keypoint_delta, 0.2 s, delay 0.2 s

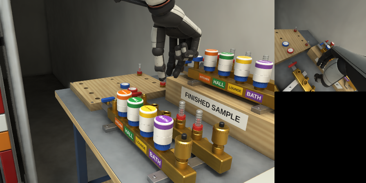R 93 186 679, 0 100 0, 65 0 76, 32, tips 21 40 176, 34 93 177, 9 93 178, -14 57 94, -31 56 84. Base. Camera 1202, 1 34 94, 100 -2 0

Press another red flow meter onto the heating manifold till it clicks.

R481500605498500497504500504t500500500i500500500m500500500r500500500l500500500 B500500500
